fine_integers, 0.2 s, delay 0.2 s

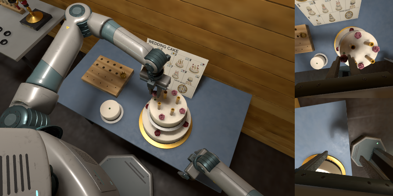R 425 -240 151, 0 14 -99, -100 1 0, 128. L 534 100 345, 0 0 -100, 26 -97 0, 30. Base. Camera 231 -172 1116, 30 33 -90, 69 -72 -3
42461,-23993,15149,-21386,21509,1538,12800,53372,9996,34492,31144,4097,3,2995,0,0,0

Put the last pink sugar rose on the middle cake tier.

42466,-23994,15149,-21393,21513,1517,12800,53411,9930,32635,31147,4095,0,2619,1,-12,1
